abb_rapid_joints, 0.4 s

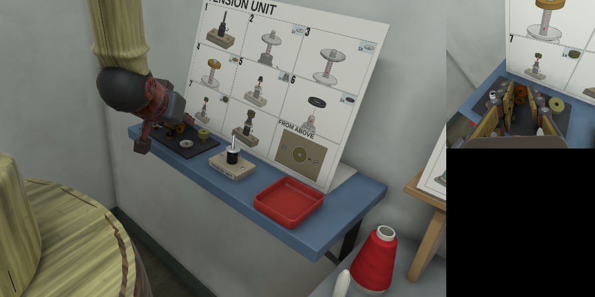R joints -16 6 60 108 0 -48 1, 562 155 36, 77 22 -60, 27 -96 -1, 26. Torso joints 256. Base. Camera -24 -294 409, 74 43 -51, 52 -85 5
MoveAbsJ [-16.1,6.4,60.3,107.7,-0.3,-47.9,0.9], vmax, fine, tool0;
g_MoveTo 25.7;
Set_torso [256.2];
Set_base [0.0,0.0,0.0];

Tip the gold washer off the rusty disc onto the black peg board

MoveAbsJ [-16.2,6.6,58.7,106.4,0.0,-45.2,0.7], vmax, fine, tool0;
g_MoveTo 22.0;
Set_base [-0.1,-0.1,0.0];
